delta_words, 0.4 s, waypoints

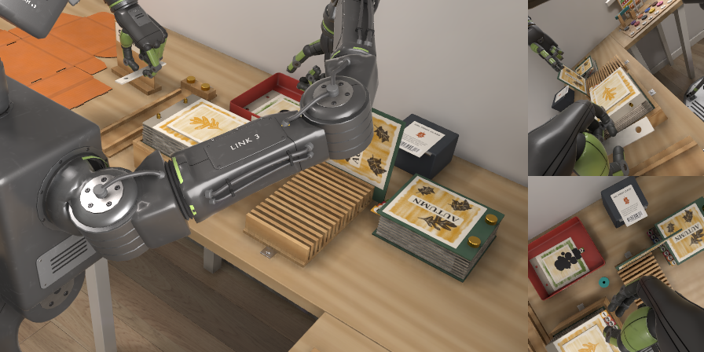R 111 608 1091, -71 64 31, 65 75 -6, 20, tips 15 29 124, 24 65 125, 6 64 125, -10 40 66, -21 39 59. L -203 691 1201, 1 100 0, -81 1 59, 8, tips 18 -30 107, 19 -61 108, 6 -45 63, -10 -43 56, -22 -42 51. Base. Camera 1632, 4 62 79, 100 -7 0

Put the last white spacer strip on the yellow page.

R right 53 up 17 near 5 tipaway 3 ccw 27 tipright 21 close 1t500500500i500500499m500501500r500500500l500500500 L right 0 tipaway 0 close 8t500495496i501506498m500500500r500500500l500500500 B500500500
